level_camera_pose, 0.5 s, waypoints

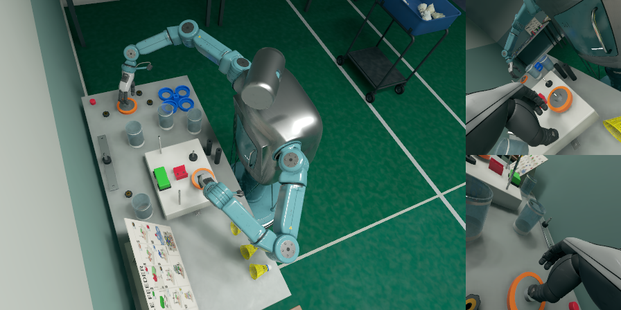R -346 1237 1038, 1 100 -1, -36 -1 -93, 44, tips 15 17 124, 21 77 126, 4 76 125. L 52 1135 516, -1 100 0, 42 1 -91, 42, tips 15 -18 125, 21 -75 125, 4 -75 125. Base. Camera 1330, 11 85 52, 99 -13 0
R414809510501600499464499407044t500500500i500500500m500500500 L513784379499600500542501409042t500500500i500500500m500500500 B500500500

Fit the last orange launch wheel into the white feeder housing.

R407817513500600500464500407044 L517778347500600500567500426042
